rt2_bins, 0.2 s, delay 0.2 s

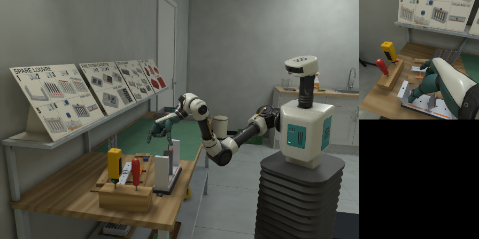R 635 -356 211, 45 27 -85, 52 -85 0, 58, tips 15 -3 124, 15 97 126, 7 43 74, -10 40 66, -21 39 59. Base. Camera 1362 501 580, -68 -69 -23, -72 70 2

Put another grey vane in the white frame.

0 126 89 127 135 118 128 142 128 129 128 128 121 128 128 128 128 128 128 128 128 128 128 128 128 128
